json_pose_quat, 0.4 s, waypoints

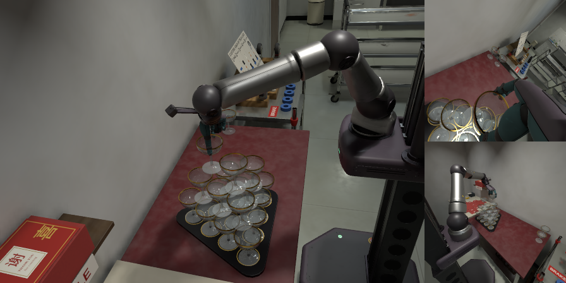R 552 258 349, 0 0 -100, 26 -97 1, 76, tips 15 3 125, 24 96 127, 6 93 125, -10 42 56, -22 42 51. Base. Camera 242 1113 960, 28 -78 -56, -96 -27 -9
{"arm": {"position": [0.552, 0.258, 0.349], "rotation": [0.002, 0.992, 0.129, 0.002], "gripper": 0.076, "thumb": [0.015, 0.003, 0.125], "index": [0.024, 0.096, 0.127], "middle": [0.006, 0.093, 0.125], "ring": [-0.010, 0.042, 0.056], "little": [-0.022, 0.042, 0.051]}, "base": [0.000, 0.000, 0.000]}

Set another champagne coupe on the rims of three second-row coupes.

{"arm": {"position": [0.549, 0.263, 0.344], "rotation": [0.001, 0.992, 0.127, 0.002], "gripper": 0.061, "thumb": [0.015, 0.020, 0.126], "index": [0.023, 0.090, 0.128], "middle": [0.006, 0.082, 0.124], "little": [-0.022, 0.042, 0.050]}}
